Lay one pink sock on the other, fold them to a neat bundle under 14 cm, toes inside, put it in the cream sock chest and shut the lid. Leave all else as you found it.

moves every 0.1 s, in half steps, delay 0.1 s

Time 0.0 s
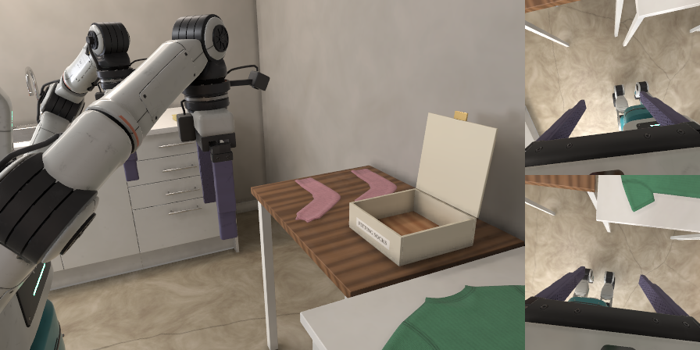C520 R481570396500600500531500405128e447537338 L428568457500600500531500405128e376536499

hold
B501500502
B504500508
B508500516
B513500524
B517501532
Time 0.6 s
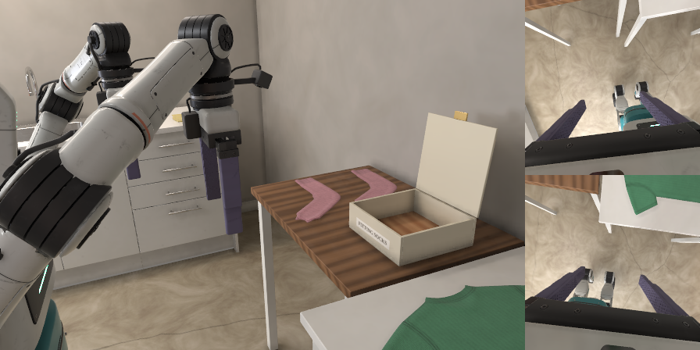C520 R483570400500600500534500406128e450537341 L427568460500600500534500406128e375536500

R501500503 B521501539
L499500502 B524501545
L499500502 B527501552
B530501558
R499500502 B533502563
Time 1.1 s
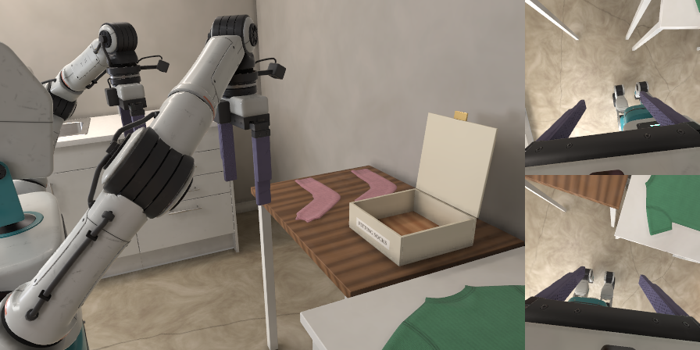C520 R492570426500600500550500413128e468537360 L426568475500600500550500413128e369536505

B536502568
B538503572
B540503575
R499500502 B541503578
B541503580
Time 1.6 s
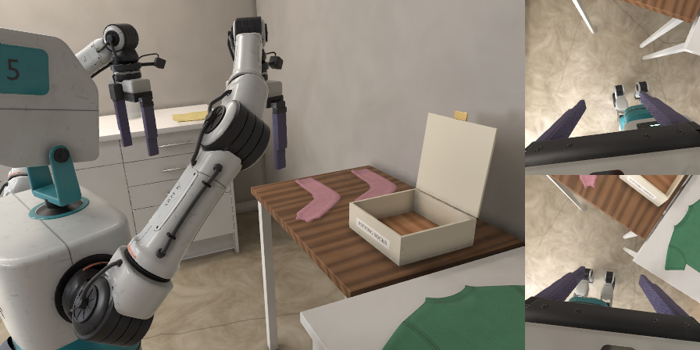C520 R495570469500600500571500430128e490537398 L420568498500600500571500430128e356536512

L498500499 B542503581
B543503581
B542503581
B541503579
B540503577
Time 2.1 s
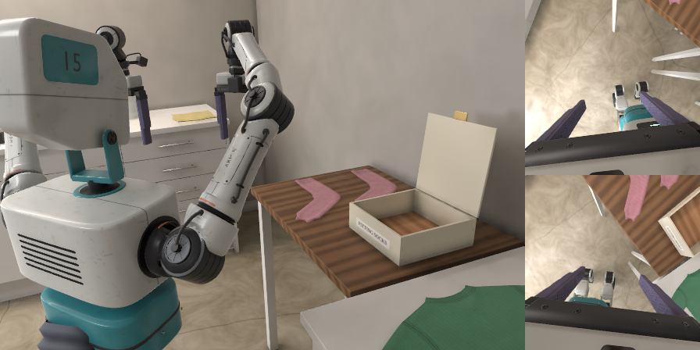C520 R486570517500600500590500455128e502537447 L404568521500600500590500455128e340536514

B539503574
B537503571
B535502566
B532502561
B529501556
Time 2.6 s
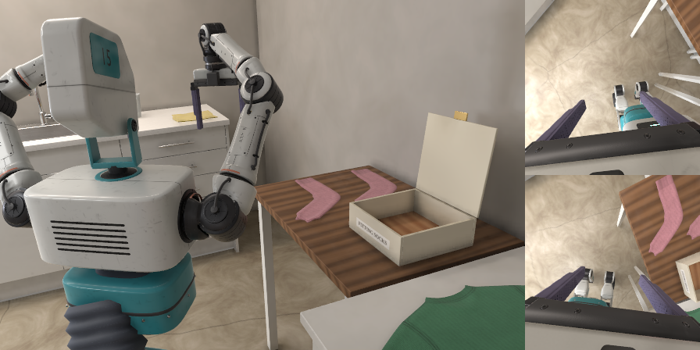C520 R465570554500600500598500481128e500537493 L385568536500600500598500481128e325536511

R501500498 L500500500 B526501550
B523501543
B519501536
B515500529
B511500522
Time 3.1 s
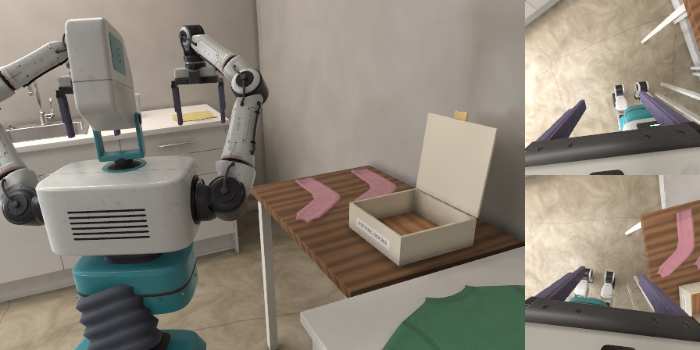C520 R447570574500600500600500498128e491537521 L372569543500600500600500498128e316536508

R503500499 B507500514
R503500499 L502500501
B502500497
B505500489
B510500481
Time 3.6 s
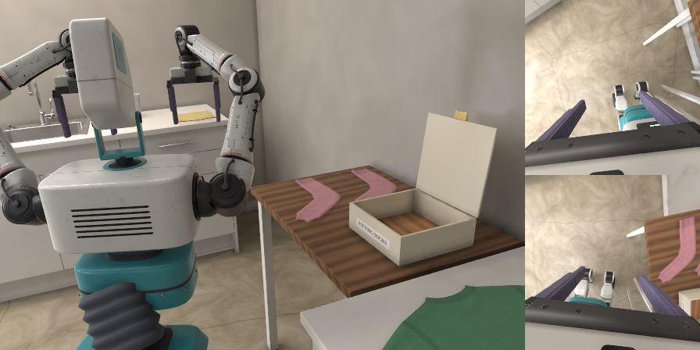C520 R445570577500600500600500501128e489537528 L370568544500600500600500501128e314536507

B515500473
R502500501 B519499466
R502500501 L502500501 B523499459
B526499452
B529499445
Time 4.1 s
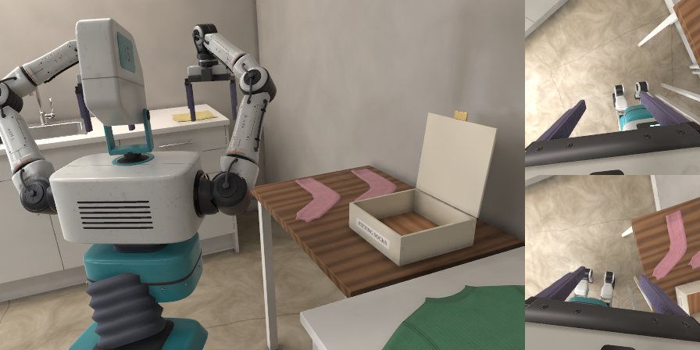C520 R460570582500600500599500488128e497537528 L381568559500600500599500488128e321536527

B532498440
L502500501 B535498435
B538497430
R503500499 B540497426
B541497423
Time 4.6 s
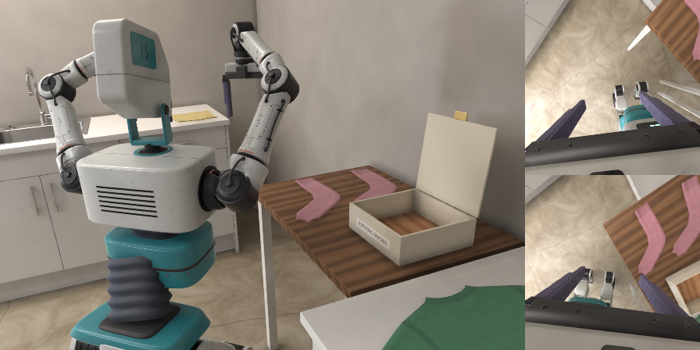C520 R490570587500600500593500464128e512537525 L409568584500600500593500464128e341536566

B541497421
B542497420
B543497419
B543497419
B543497420
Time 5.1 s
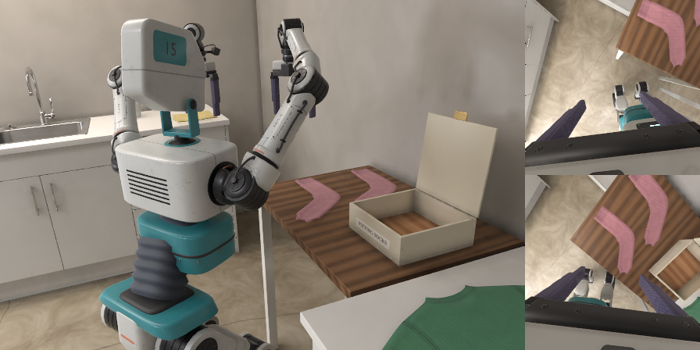C520 R528570582500600500578500437128e530537516 L449568604500600500578500437128e379536607

B542497422
B540497425
B538497428
B536498432
R500500500 B534498437
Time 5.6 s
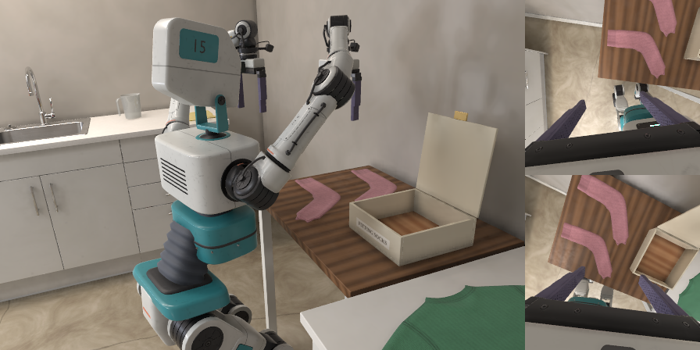C520 R561570566500600500556500417128e543537503 L492568610500600500556500417128e426536634

B531498442
B527499448
B524499455
R497500501 B520499462
R499500502 B517500469
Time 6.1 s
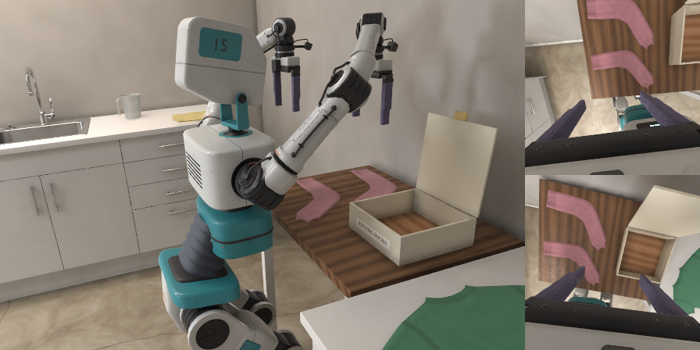C520 R580570550500600500539500408128e550538491 L521568607500600500539500408128e464536645

B512500477
L497500501 B508500485
R497500501 L497500501 B504500493
hold
hold
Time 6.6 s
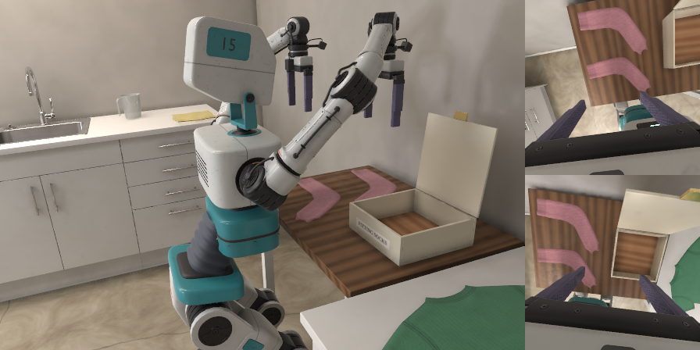C520 R585570545500600500533500405128e553538487 L531569605500600500533500405128e479536646

hold
hold
R497514509500510500493e496496499 L519516513500500500493
R490530520500520500481e492492499 L536532528501500498481
R489544530500526500500e494496500 L552546543
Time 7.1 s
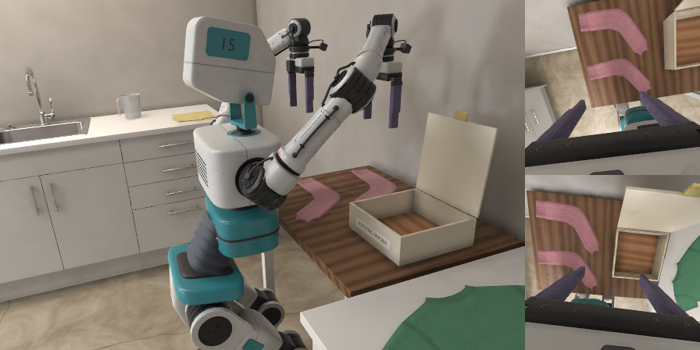C520 R584572546500600500528500404128e552537487 L533571607500600500533500405128e479537647

R486552533500532500470e501500503 L563552549501502498470
R486554533500536500500e502502505 L568556551501502496500
R485556535502536501488 L568558551501502496488
R485556535502534501500 L568558553501502496500
R485554535500534500489 L568558553501500496488
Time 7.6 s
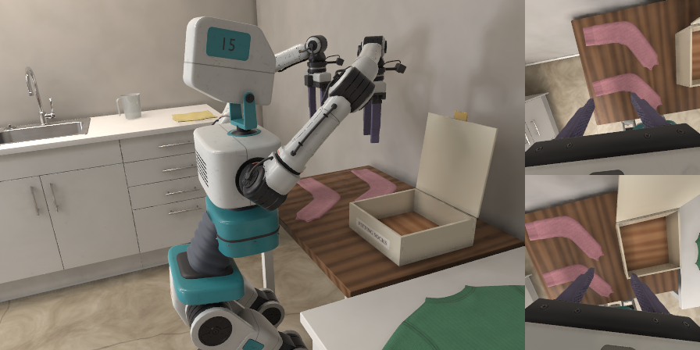C520 R580587556500600500496500400086e552537488 L551586621502600500531500405086e486545652

R485554535500534500500 L568558553501500496500e526524505
R484554537502534501488 L568556551502502494489
R485554535502536501500 L568556551
R485556535500536500488e497502526 L568556551501500496488
R487556536500534500500e495502530 L568558551502500494500
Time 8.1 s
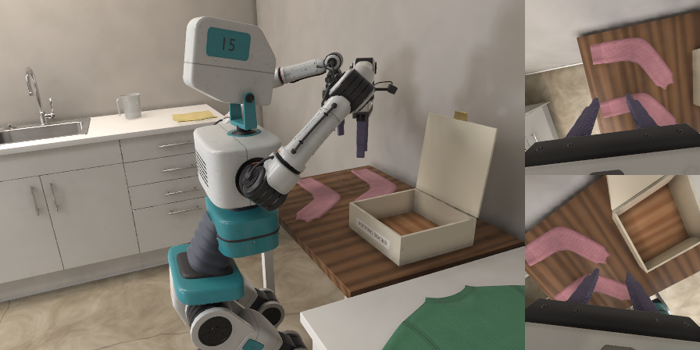C520 R576602565500600500463500407053e553539493 L569602635504600501530500405053e495553653

R487556534502532501493e500506530 L567558550502502494492
R494562532502530501500 L566562546
R504568529500524500496 L564570541501500496497
R515576527500518500500 L560576533501500496500
R527580525503510499500 L555580529
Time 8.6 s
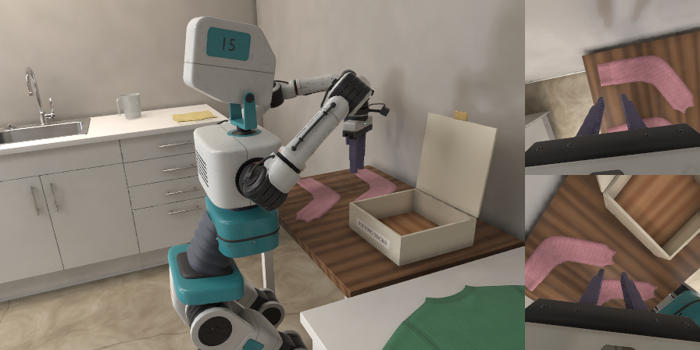C520 R575620574500600499439499421040e554542502 L587620648507600502530500404040e507562650

R537584520503504499500 L552584521
R539584517500502500500e521544529 L546584515
R534568513 L536568511
R524548509 L525548507
R513524505 L514524503
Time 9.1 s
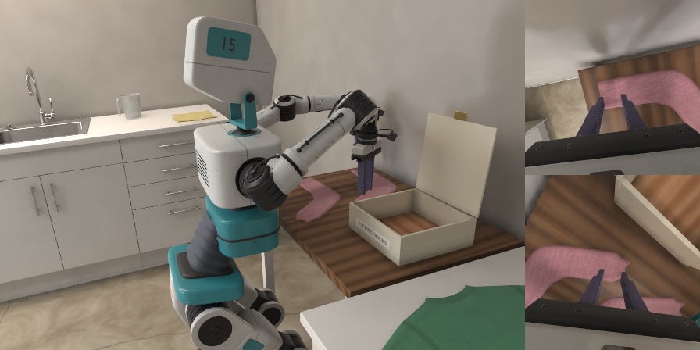C520 R584641579499600499436499423040e560554511 L599641653507600502529500404040e519575645

hold
R500498500
hold
R500502500 L502502501
R499518497 L501518498
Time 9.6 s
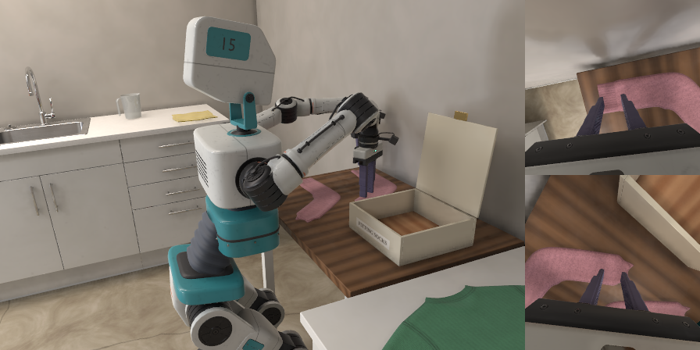C520 R585643579500600500436500423040e561556511 L600643653508600502529500404040e520577644

R497534497501500498500 L501534498
R499540497 L501540498
R499534497500500500485 L499536497503502499485
R502520501 L500520496
R503512503500500500490 L500512494500500500490
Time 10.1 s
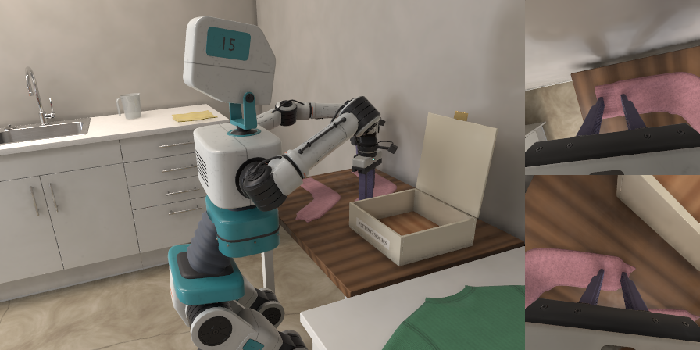C520 R585650579501600500436501423040e562558512 L600650653509600503529501404040e520580645

R506512507500500500490 L503514493497500501490
R504512506500500500490 L502514494499500502490
R505512504500500500490 L502514494499500502490
R502512501499500502490 L501514496499500502490
R502512501499500502490 L500514500499500502492
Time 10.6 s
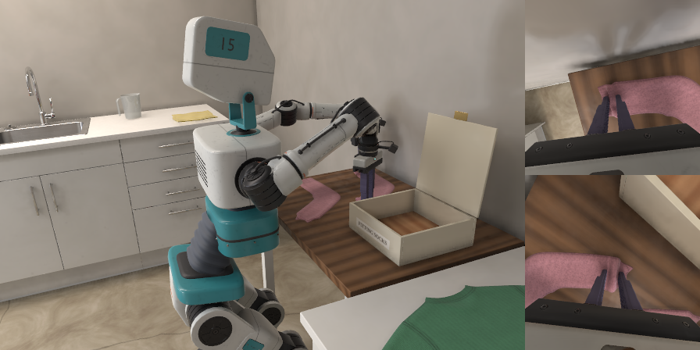C520 R586650580501600501436501423017e562559512 L600650651508600503529500404016e520580645

R500512500499500502492 L500514500499500502492
R500512500498498499492 L500514500500500500492
R500512500498498499492 L500514500500500500490
R498512499499500502493 L500514500499500502490
R498512499499500502500 L500514500499500502495
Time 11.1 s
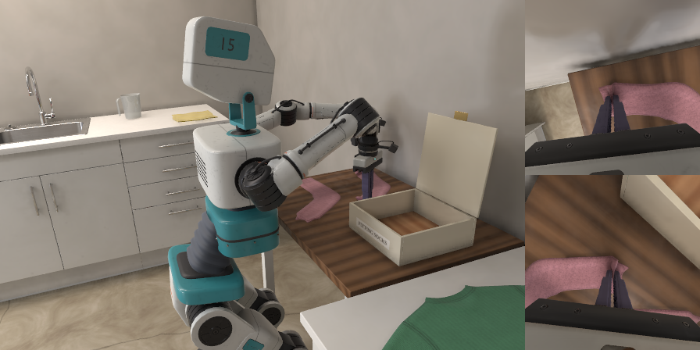C520 R586650580501600501436501423006e562559513 L600650651508600503529500404008e520580645

L500514500499500502495
L500514500500500500495
hold
hold
hold
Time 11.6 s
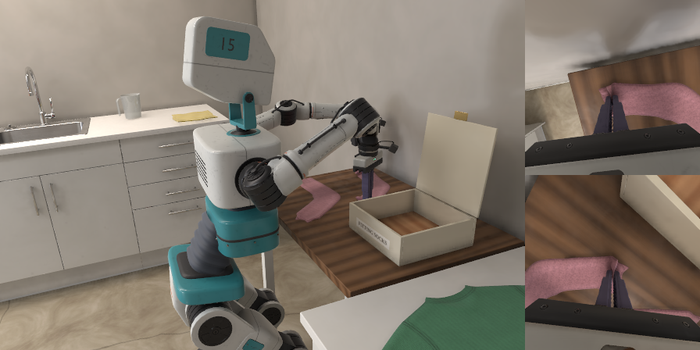C520 R586650580501600501436501423006e562559513 L600650651509600503529501404004e520580645

L499514502499500502490
hold
hold
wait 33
R500508500 L500510500
R498488499 L497490497
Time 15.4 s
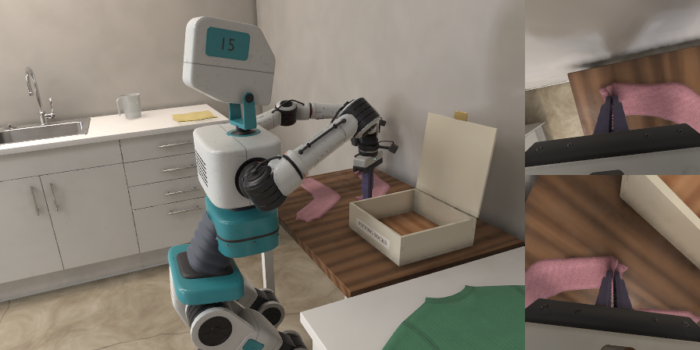C520 R586650580501600501436501423006e562559513 L600650651508600503529501404003e520580645

R496464499500500500495 L495464492e494472498
R494434500500500500500e483466494 L490434486
R489420496e479460492 L484418479
R481424489500498500500 L473424475500498500500
R470434478500496500500 L458434469497496501500
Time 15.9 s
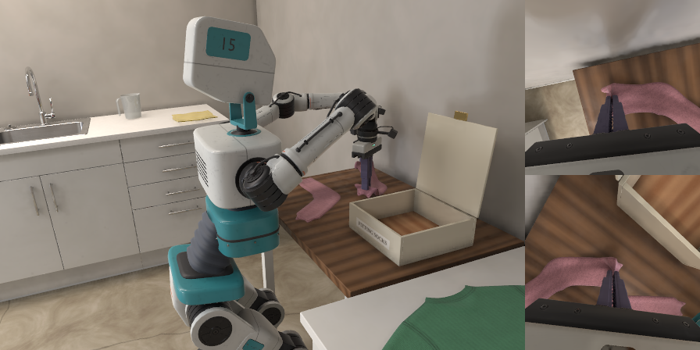C520 R584636580501600501436501423004e559553511 L598636647508600503529501404003e518572645

R458450469499494502500 L441450463497494501500
R450464462499492502500 L432466460499492502500
R445474458497492501500 L427474460499492502500
R443478458497492501500e478464456 L425476459499492502500
R443480458499492502500e478466456 L424478459497492501500
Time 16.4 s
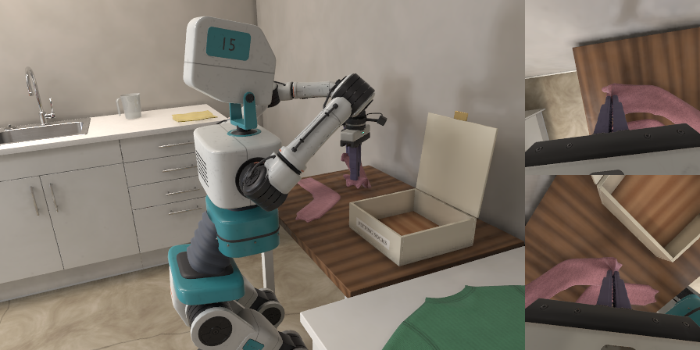C520 R571624570501600501441501419004e555542499 L580624637508600504536501407003e504562653

R448480457499492502500 L427480460497492501500
R458482465499494502500 L442484468499494502500
R470488476499496502500 L457490478499494502500e474486505
R483494487 L477496487
hold
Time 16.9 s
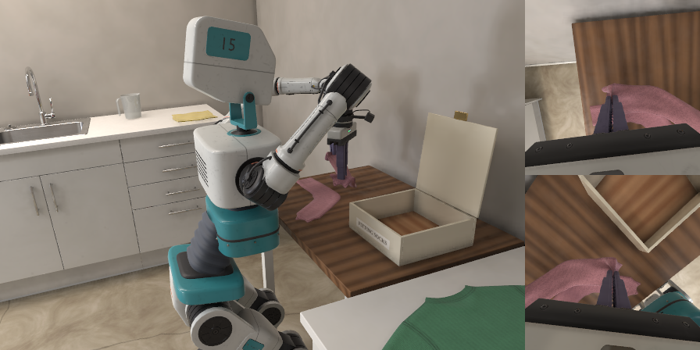C520 R560620561500600501446501416004e550535488 L564619629508600504541500409003e492558658

R500502500498498499500
hold
R500500500500500500500
hold
hold
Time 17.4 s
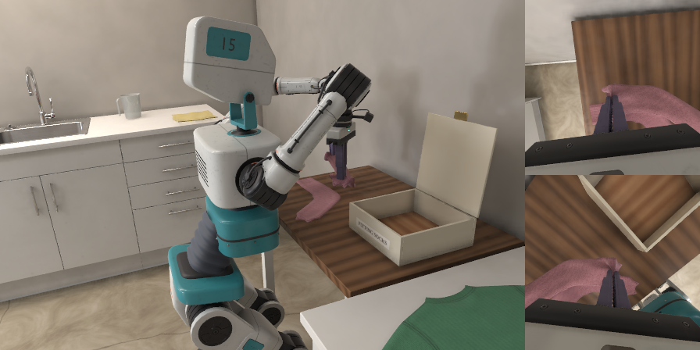C520 R559619561500600500446500416004e550535488 L564620628508600504541500409003e491557658

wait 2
R482516502 L485514501
R464532504 L467530503499502502500
R451542505498502499500 L456542505
R447546506e487494523 L452548503497502501500
R447550506e488494526 L452550503
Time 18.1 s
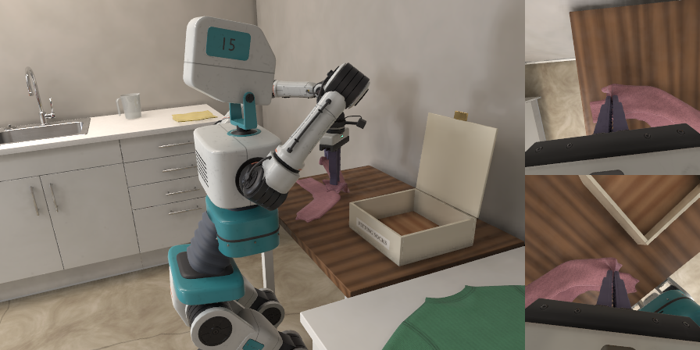C520 R553625561501600500446500416004e549535490 L558625629507600504540500408003e487560662

R449550505e492498527 L454550504500502500500
R454552504e495500530 L454552502
R456552503e494502532 L456552503
R463550503e494504532 L463550503
R470546501e495506530 L469546503
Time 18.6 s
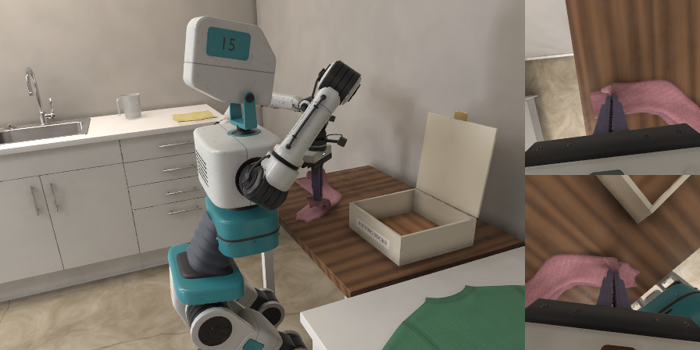C520 R539640563501600499445500416004e546534499 L545640630508600503539500408003e477567668

R480540501e497506526 L480540503
R487532501502502501514 L486532503499500502514
R489518496502502501511 L492518505499500502511
R492506488500500500525 L494506511500500500525
R494500487 L493500514
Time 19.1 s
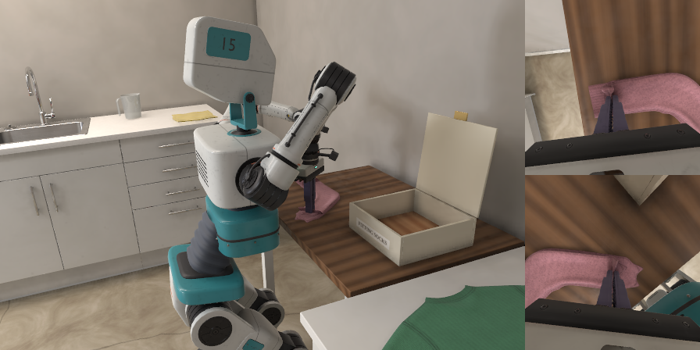C520 R533649563500600500445500417004e545535505 L540649631507600503539500408003e474572671

R492500488499500502536 L494500515500500500528
R492500488 L495500513
R493500489500500500534 L495500513500500500516
R493500489 L495500513
R493496489 L496496511
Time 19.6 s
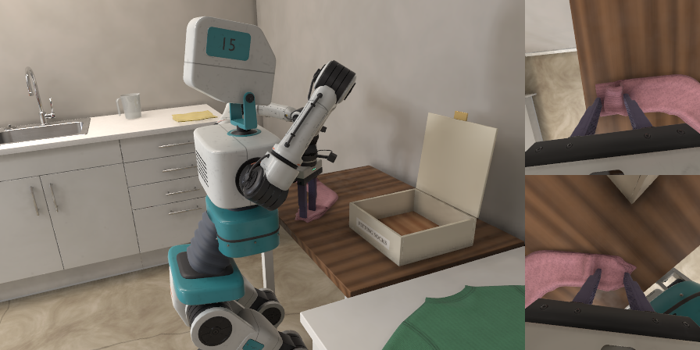C520 R531649559500600500445500417057e544534503 L538649635507600502539500408056e470574672

R496474494 L497474507
R501450496 L500452500
R519434484498494499500 L504448482502506501500e510472491
R537430469498490499505 L510458467501512503500e524466488
R553438456499488502500 L515478454501518503500e537472486
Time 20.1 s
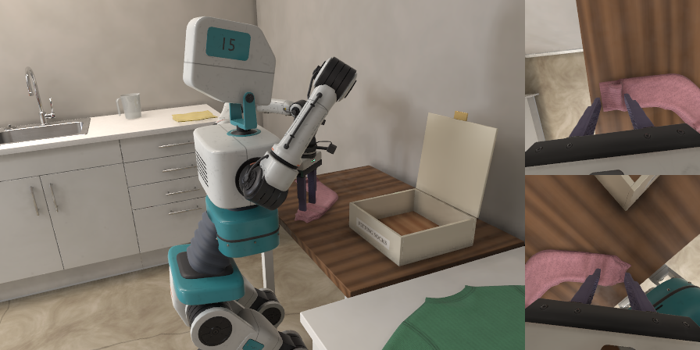C520 R532640557501600500446500416056e544532495 L538641635507600503537500407056e469571671

R564446449499484502503 L518496445499522502500e547476483
R568450444500482500500 L518502441499522504500
R568450442498482499505e504516420 L519500443499522504500
R570450443498484499500 L519502443499522504500
R570448445498484499500 L517502442499522502503
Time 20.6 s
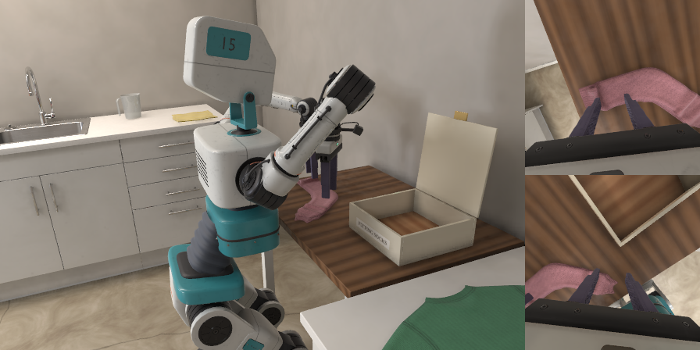C520 R549624542500600501460500409061e548535470 L543638620505600502519501402056e481565666

R570450443498482499503 L520500441499524502500
R570450443499482497503e499518452 L519502443499524504500e550484469
R570450445499484497500e495514462 L517502442499522504500
R570448445498484499500e497516469 L517500442499522502503
R570448445498482499500e500516477 L519502443497522501496
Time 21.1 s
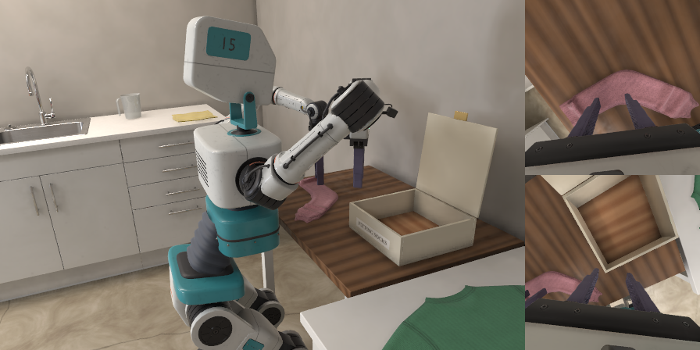C520 R568609527500600501475501403065e548541454 L548638604501600501497501400059e496561658

R566452448498484499500e501512481 L518502445497520501500
R552462458499488497500 L514500456499518502500
R537474469499492497505 L509500469499512502500
R520486486498494499500 L504502484500506500500
R508496496498498499500
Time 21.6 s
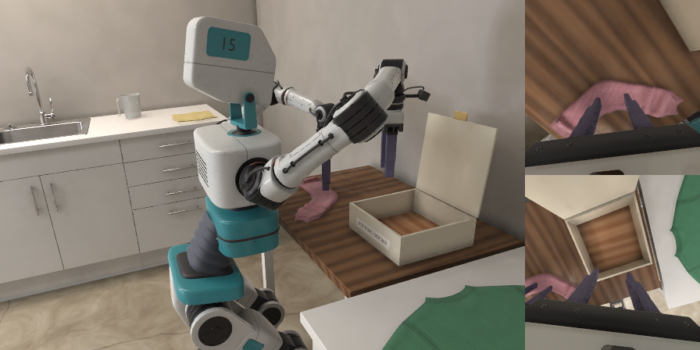C520 R583598514500600501488501401065e548545449 L552639591499600500479500402055e506560649

R500500500498500499497
hold
hold
R500500500501500498507
hold
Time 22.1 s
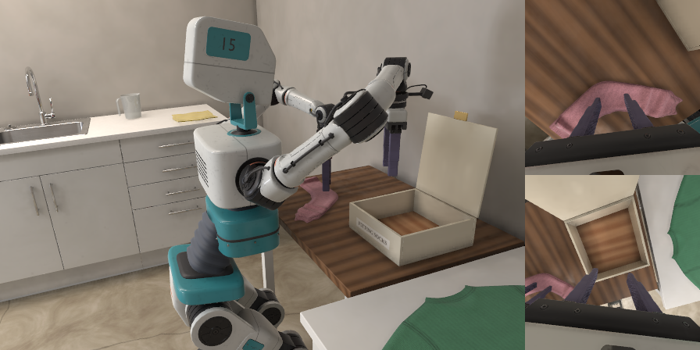C520 R584597513500600500489500401070e548545449 L552639590500600500478500402055e507560649

R500500500500500500500
hold
hold
hold
L500514500
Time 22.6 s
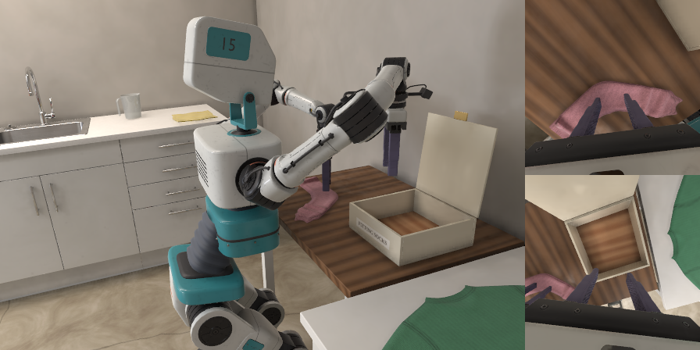C520 R584597513500600500489500401067e548545449 L552639590500600500478500402055e507560649

L497532501
L496542500
L496542500498498499500
L496536499
L496530499
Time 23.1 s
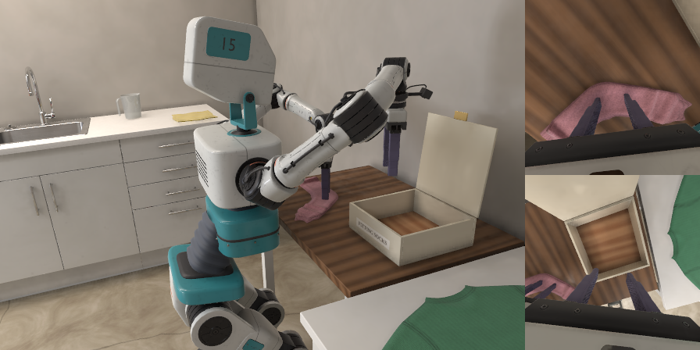C520 R584597513500600500489500401067e548545449 L551648590500600500479500402055e508563650

L498516499
hold
L497510501499500502490
L497510501499500502490
L498510499499500502490e501498496
hold
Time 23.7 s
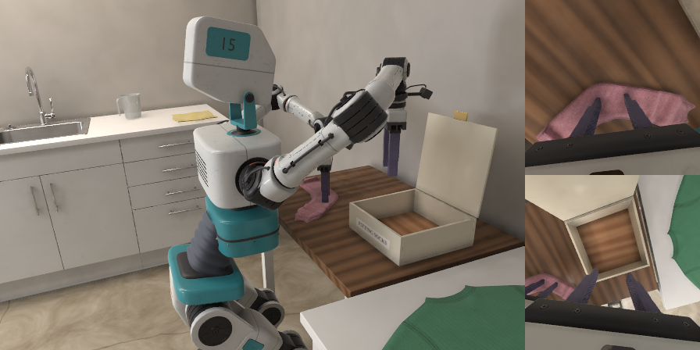C520 R584597513500600500489500401067e548545449 L551650590500600500479500402055e509565650

L498510499499500502495
hold
hold
hold
L497510501500500500490
L497510501500500500490
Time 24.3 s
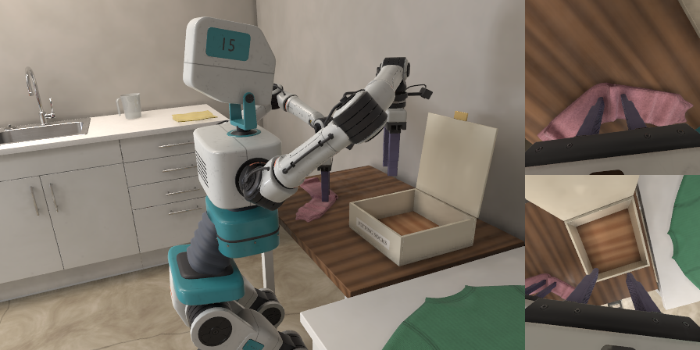C520 R584597513500600500489500401067e548545449 L551650590500600500479500402032e508564650

L497510501499500502495
hold
hold
hold
L497510501502500501490
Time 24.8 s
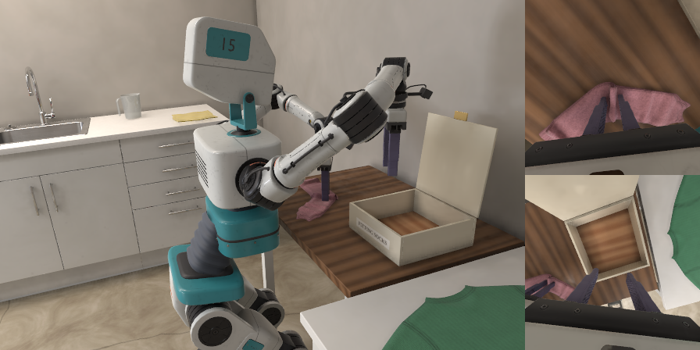C520 R584597513500600500489500401067e548545449 L551650590500600499479499402027e508564650

L497512501502500501490
L497512501499500502495
hold
hold
hold
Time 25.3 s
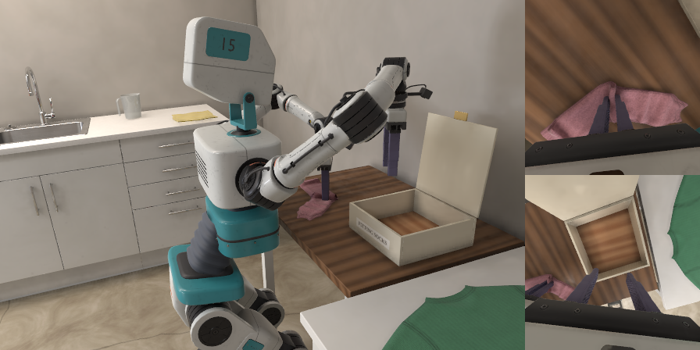C520 R584597513500600500489500401067e548545449 L551650590500600500479500402014e508564650

L497512501499500502493
L497512501499500502493
hold
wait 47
L496498505501498498500
L494476511500490494500
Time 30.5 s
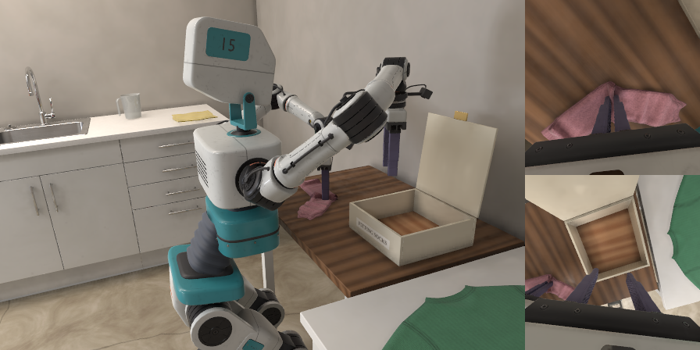C520 R584597513500600500489500401067e548545449 L551650590500600499479499402008e508564650

L494446517500482489500
L490420522499478485500
L488408527500474483500e434458522
L486406531500472483500e431460519
R500500500 L485410535500472483500e429470518
